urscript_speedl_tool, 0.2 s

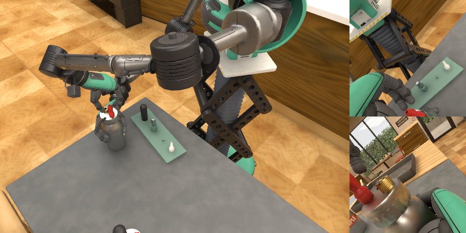R -205 702 553, 44 26 -86, -89 -1 -46, 48, tips 16 13 123, 22 75 125, 5 78 124, -12 82 121, -27 86 108. L -201 578 561, -1 100 0, -88 -1 -47, 28, tips 15 -25 124, 23 -69 125, 5 -67 125, -10 -41 61, -22 -40 55. Base. Camera 794, 0 74 67, 100 -1 0

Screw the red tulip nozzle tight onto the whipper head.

speedl(in_tool([0.000, 0.000, 0.000, 0.00, 0.00, 0.00]), a=5) # right
rq_move(166) # right
set_thumb([0.002, 0.000, -0.005]) # right
set_index([0.000, 0.000, 0.000]) # right
set_middle([0.000, 0.000, 0.000]) # right
set_ring([0.000, 0.000, 0.000]) # right
set_little([0.000, 0.000, 0.000]) # right
speedl(in_tool([0.000, 0.000, 0.002, 0.00, 0.02, -1.95]), a=5) # left
rq_move(181) # left
set_thumb([-0.002, -0.007, 0.005]) # left
set_index([0.000, 0.000, 0.000]) # left
set_middle([0.002, -0.005, 0.001]) # left
set_ring([0.000, 0.000, 0.000]) # left
set_little([0.000, 0.000, 0.000]) # left
set_base([0.000, 0.000, 0.00])
